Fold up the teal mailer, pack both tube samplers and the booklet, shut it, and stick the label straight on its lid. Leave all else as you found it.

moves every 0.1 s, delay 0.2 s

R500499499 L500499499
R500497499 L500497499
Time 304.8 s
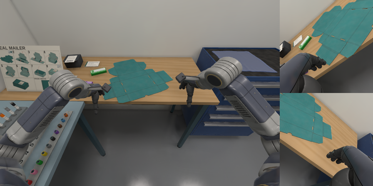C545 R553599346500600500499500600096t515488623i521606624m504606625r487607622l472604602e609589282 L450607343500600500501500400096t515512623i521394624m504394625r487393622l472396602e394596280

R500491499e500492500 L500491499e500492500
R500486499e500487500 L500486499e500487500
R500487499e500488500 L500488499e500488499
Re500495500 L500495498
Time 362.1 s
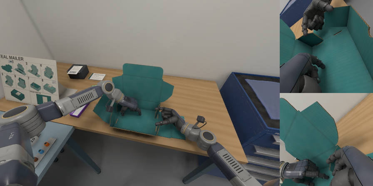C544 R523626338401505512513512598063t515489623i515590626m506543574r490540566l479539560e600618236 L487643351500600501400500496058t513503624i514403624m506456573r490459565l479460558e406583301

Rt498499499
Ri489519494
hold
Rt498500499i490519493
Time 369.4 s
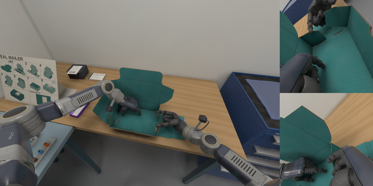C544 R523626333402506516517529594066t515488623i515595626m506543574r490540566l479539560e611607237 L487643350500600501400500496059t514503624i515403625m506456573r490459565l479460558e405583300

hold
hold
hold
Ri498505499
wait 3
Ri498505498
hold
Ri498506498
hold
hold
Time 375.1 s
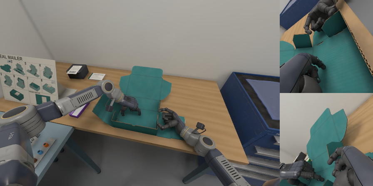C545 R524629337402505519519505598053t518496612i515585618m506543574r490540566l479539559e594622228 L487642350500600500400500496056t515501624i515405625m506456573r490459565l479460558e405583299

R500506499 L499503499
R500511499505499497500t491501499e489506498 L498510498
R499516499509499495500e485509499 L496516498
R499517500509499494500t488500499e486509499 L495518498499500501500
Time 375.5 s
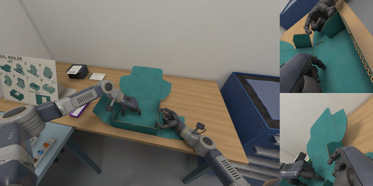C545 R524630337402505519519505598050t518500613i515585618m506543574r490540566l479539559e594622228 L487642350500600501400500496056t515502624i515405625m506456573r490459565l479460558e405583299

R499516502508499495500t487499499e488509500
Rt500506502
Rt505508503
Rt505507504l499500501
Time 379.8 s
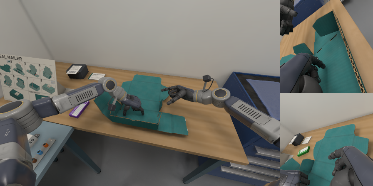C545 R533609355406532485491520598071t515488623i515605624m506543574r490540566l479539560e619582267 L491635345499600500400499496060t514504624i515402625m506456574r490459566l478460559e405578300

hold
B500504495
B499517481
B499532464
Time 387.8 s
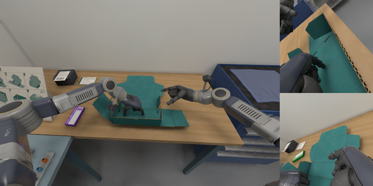C545 R533609355406532485491520598071t515488623i515605624m506543574r490540566l479539560e619582267 L491635345499600500400499496060t514504624i515402625m506456574r490459566l478460559e405578300

L501517497t501481502i501520502m500500497r500500497l501500498
L500515498t500500499i500499500m500500501r500501500l500501500
L499512498t500505499m500500501
L498512498i500487498r500500502
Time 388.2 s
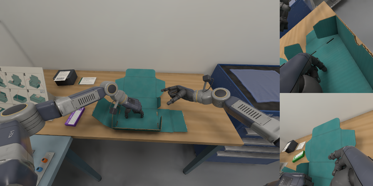C545 R533609355406532485491520598071t515488623i515605624m506543574r490540566l479539560e619582267 L492641344499600500400499496042t515493626i515416627m506456573r490459564l479460558e405581300

L499514499500500502500i500489498
L500517499i500488499
Li500487499
L500517499i500485498
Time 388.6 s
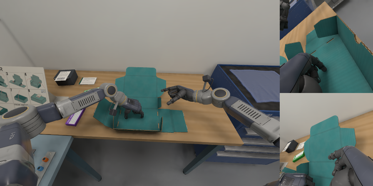C544 R534609356406532485491520598071t515488623i515605624m506543574r490540566l479539560e620582269 L492642345501600500400501495051t515501625i515412626m506456574r490460566l478461559e406583300

Li500484497
Lt499500500i500490498
Li500501500
Li500504501
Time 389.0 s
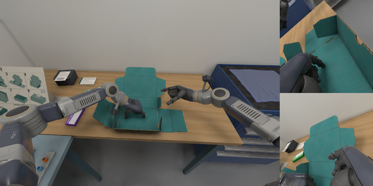C544 R533609356406532485491520598071t515488623i515605624m506543574r490540566l479539560e619582269 L492643346499600500400499495063t515505624i515398624m506456574r490460566l478461559e406583301

Lt499493501i500509502
Lt500487502i500515503m500500497r500500497l501499498
Lt500483502i500520503l501499497
Lt500482502i501521503m500500497r500500497
Lt500477501i501525502m500500497r500500497l501500498
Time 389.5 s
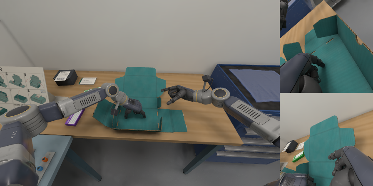C544 R533609356406532485491520598071t515488623i515605624m506543574r490540566l479539560e619582269 L493643346499600500400499495062t515505624i515399624m506456573r490460565l479461558e406583301

Lt501472501i502530502m500500497r500500497l500500498
Lt501472501i502530502m500500497r500500497l500500498
Lt501475500i502527501m500500497r500500497l500500498
Lt500484500i501518501m500500497l500499498
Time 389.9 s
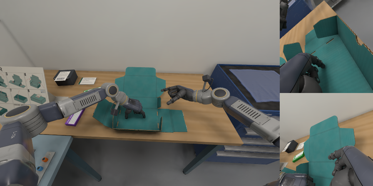C544 R533609356406532485491520598071t515488623i515605624m506543574r490540566l479539560e619582269 L493642346500600500400500495057t515501625i514402625m506456569r490460562l479460556e406583301

Lt500492500i501511501m500500497r500499497l500499498
Lt501498500i501506501m500500497l500499498
Lt501502500i501503500m500499498
Lt500504500i500501500m500499500r499498499l500499500
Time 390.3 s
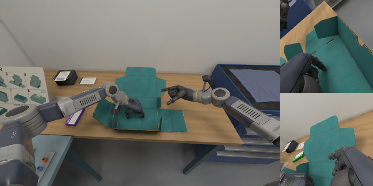C544 R533609356406532485491520598071t515488623i515605624m506543574r490540566l479539560e619582269 L493642346500600500400500495043t515492625i514410626m506456565r490459558l479460553e406583301

Lt500505500i500499500m500500502r499499501l500500501
Lt500506500i500498500m500501503r500500503l501501502
Lm500501504l501501503
Lt500507500i500497500m500500504r500501503l501501503
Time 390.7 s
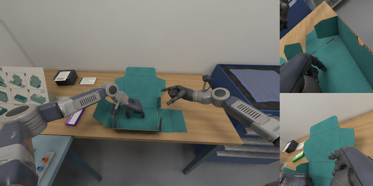C544 R533609356406532485491520598071t515488623i515605624m506543574r490540566l479539560e619582269 L493642346500600500400500495044t515492625i515410626m506456565r490458558l478459552e406583301

Lr500501503
Lm500500503r500501503l500500502
Lt500508500l500500502
Li500496500m500500502r500500502
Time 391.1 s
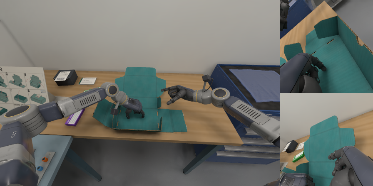C544 R533609356406532485491520598071t515488623i515605624m506543574r490540566l479539560e619582269 L493642346500600500400500495044t515492625i515410626m506456569r490459562l479460556e406583301

hold
Lm500500501l500500501
Lm500500501
Lr500500501
hold
hold
hold
Lm500500501
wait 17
R493516515499505500500
R486531527499509500500
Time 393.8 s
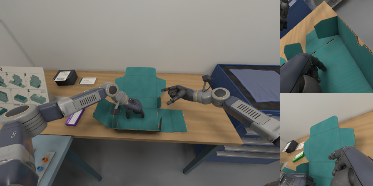C544 R533609356406532485491520598071t515488623i515605624m506543574r490540566l479539560e619582269 L493642346500600500400500495044t515492625i515410626m506456573r490460565l478460558e406583301

R483538521498509502500
R486537507498508503500e489524501
R491526492498506505500
R496512482497503506500
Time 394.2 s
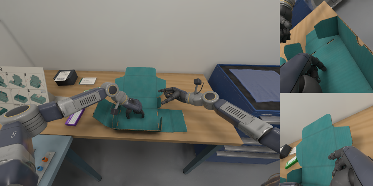C544 R528622364405530495501522598071t515488623i515605624m506543574r490540566l479539560e613591273 L493642346500600500400500495044t515492625i515410626m506456573r490460565l478460558e406583301

R498500477497502508500
R498494476496503510500
R497495475495503510500
R497498475495502508500
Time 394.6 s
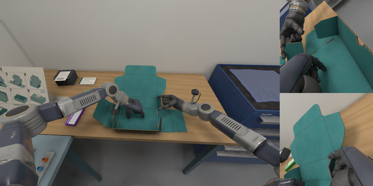C544 R527625358402521499504525597072t515488623i517606624m506543574r490540566l479539560e614597266 L493642346500600500400500495044t515492625i515410626m506456573r490460565l478460558e406583301

R498502476495500505500i497499500e505500480
R498505479495500503500
R498505488496500501500
R499504496i496500499
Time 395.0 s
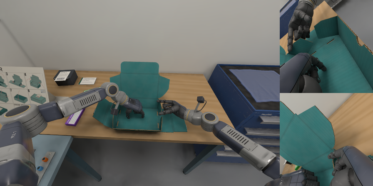C544 R526623346400509502504532595072t515488623i517605624m506543574r490540566l479539560e615600254 L493642346500600500400500495043t515492625i515410626m506456573r490460565l478460558e406583301

hold
hold
Ri496504498
Ri496506497
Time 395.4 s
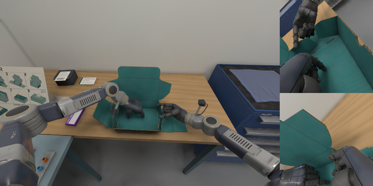C544 R526624344400508502505533594070t515488623i516602625m506543574r490540566l479539560e616599253 L493642346500600500400500495043t515492625i514410626m506456573r490460565l478460558e406583301

Ri497507497
Ri497507497
Ri497507497
Ri497507497
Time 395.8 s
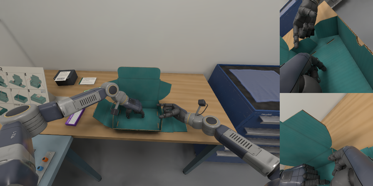C544 R526624344400508502504533594070t515488623i515602625m506543574r490540566l479539560e616599253 L493642346500600500400500495043t515492625i514410626m506456573r490460565l478460558e406583301

Ri497507497
Ri497507497
hold
hold
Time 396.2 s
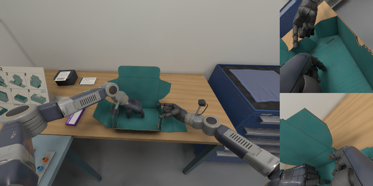C544 R526624344400508502504533594072t515488623i516606624m506543574r490540566l479539560e616599253 L493642346500600501400500495043t514492625i514410626m506456573r490460565l478460558e406583301

hold
R499509499503499501500
R499514496509498501500
R499516496512498500500i495503498
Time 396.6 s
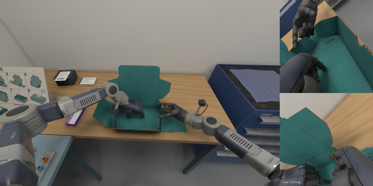C544 R526624344400508501504530595073t515488623i517607623m506543574r490540566l479539560e614602252 L493642346500600501400500495043t514492625i514410626m506456573r490460565l478460558e406583301

R499516499512499500500i494503498
R499513502507500500500i493503498
hold
R501508503498500499500i493503498
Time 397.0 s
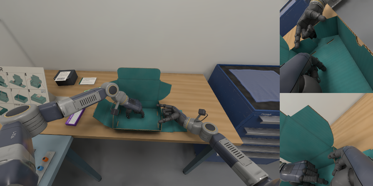C544 R525628342400507502502512599073t517487623i517606624m506543574r490540566l479539560e604615244 L493642346499600501400500495043t514491625i514410626m506456573r490460565l478460558e406583302

Ri492503498
Rt496501500
Rt495501500i491503497
hold
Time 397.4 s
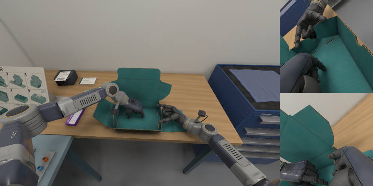C544 R525628342400507502502511599072t518487623i517605624m506543574r490540566l479539560e604615244 L493642346499600501400500495043t514491625i514410626m506456573r490460565l478460558e406583302

Rt495501500
Rt495501500i492505497
Rt495501500
Rt495505501i493501499
R501509504t498515502i498484502
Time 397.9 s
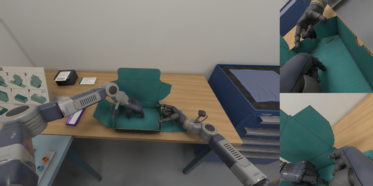C544 R525627342400507502502511599071t517488623i516605624m506543574r490540566l479539560e604615244 L493642346499600501400500495043t514491625i514410626m506456573r490460565l478460558e406583302

R501510506496500500500t498516501i499483501
R500509506t498512500
R499508504t497509499i498491499
R499508503t498510500i497495500
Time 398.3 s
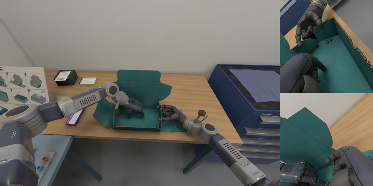C544 R526628343400507502503512599049t517502625i518588626m506543574r490540566l479539560e604615244 L493642346499600501400500495043t514491625i514410626m506456573r490460565l478460558e406583302

R499508503499499499500t498507500i497495500
R499508503500499499500t498505500
R499509503t498508499i497492499m500500499l500500499
R498509503500500499500t500522497i499478496m500500497r500500497l500500497
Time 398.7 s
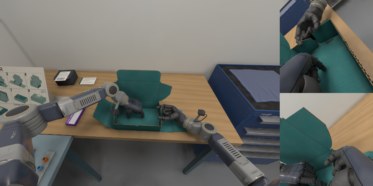C544 R526629344400507502502511599036t517511625i518582626m506543574r490540566l479539560e603616245 L493642346500600501400500495043t514491625i514410626m506456573r490460565l478460558e406583301

R498509502500500499500t501534492i500467491
R499510502501499500500t500525494i499477494m500500497r500500497l501500497
R500509503502499500500t498504499i498498500m500500497r500500497l501501497
R500508503502500500500t498488503i498515505m500500497
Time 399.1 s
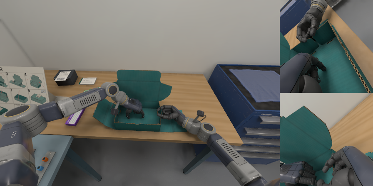C544 R525630344400508502502508600000t518537620i519554620m506543572r490540563l479539557e602617245 L493642346499600501400500495043t514491625i514410626m506456573r490460565l478460558e406583301

R500509504503500499500t497485504i497519505m500500497r500500497l500500498
R500510505504500499500t496483504i497520505m500500497r500500497l500500498
R500512505504500499500t495484503i497520504m500500497l500500498
R500514505503500499500t494485502i497519503m500501498r500501499l500501499
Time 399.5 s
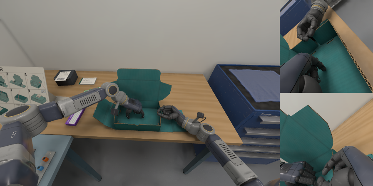C544 R525630345400507502502500600003t521532622i518557622m506544567r490540560l479540554e597621245 L493642346499600501400499495043t514491625i514410626m506456573r490460565l478460558e406583302

R500515505502500499500t493486502m500501500l500501500e495504501
Rt492486502i497517502m500500502r500501502l500500502e498502502 Le500503499
Rt491486502i497516502m500499503r500500503l500499503
Rm500499504r500500503
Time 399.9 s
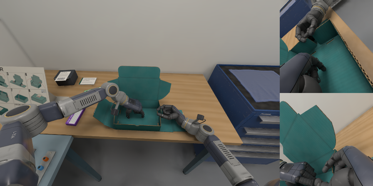C544 R526630345400507503502494600009t525529623i519562624m506544566r490541559l478541553e595622244 L493642347499600501400499495043t514491625i514410626m506456573r490460565l478460558e407583302

Rt490487501i496515501r500500503l501499502
Rt490487501m500500503l501500502
Ri496514501r500500502
hold
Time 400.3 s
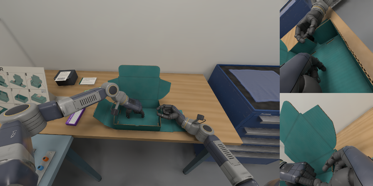C544 R526629345400507503502494600012t525528623i519566624m506543571r490541563l479539557e595622245 L493642347499600501400499495043t514491625i514410626m506456573r490460565l478460558e406582303

Rt491487501i498513501m500500501l500500501
R500514504t491487502m500500501
R500513504t491488502i496510501m500500502r500499501l500500501
Rt491490502i495507501r500500502l500500501
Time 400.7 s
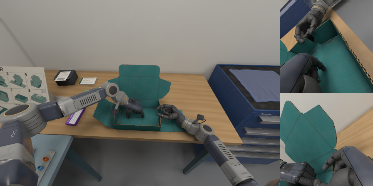C544 R526629345400507503502494600014t526527623i520569625m506543572r490541564l479540558e596622245 L493642346499600501400499495043t514491625i514410626m506456573r490460565l478460558e406582302

R499513504i495506500m500500502r500500502
Rt490490501i495508500
R500513504t488488501i495510500
Rt486487500i494512500
